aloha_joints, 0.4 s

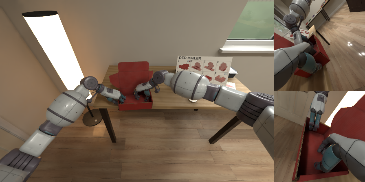R joints 93 35 -82 84 88 -49 -29, 780 -38 803, 0 -1 -100, 34 94 0, 42, tips 22 28 153, 30 89 154, 6 90 154. L joints 57 34 -29 96 76 -75 -61, 722 144 814, 19 -9 -98, -5 99 -11, 4, tips 22 -59 150, 29 -83 153, 6 -83 154. Torso joints 450. Base. Head 0 43. Camera 212 0 1412, 73 0 -68, 0 -100 0
[0.999, 0.589, -0.505, 1.668, 1.319, -1.318, -1.061, 0.03, 0.022, -0.059, 0.150, 0.029, -0.083, 0.153, 0.006, -0.083, 0.154, 1.622, 0.617, -1.434, 1.472, 1.543, -0.852, -0.500, 0.35, 0.022, 0.028, 0.153, 0.030, 0.089, 0.154, 0.006, 0.090, 0.154, 0.450, 0.000, 0.000, 0.000, 0.000, 0.751]

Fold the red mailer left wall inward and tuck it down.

[1.000, 0.590, -0.503, 1.672, 1.322, -1.319, -1.058, 0.00, 0.024, -0.075, 0.143, 0.029, -0.071, 0.150, 0.006, -0.077, 0.151, 1.628, 0.617, -1.437, 1.484, 1.525, -0.855, -0.471, 0.30, 0.022, 0.033, 0.152, 0.030, 0.083, 0.154, 0.006, 0.089, 0.154, 0.449, 0.000, 0.000, 0.000, 0.001, 0.752]
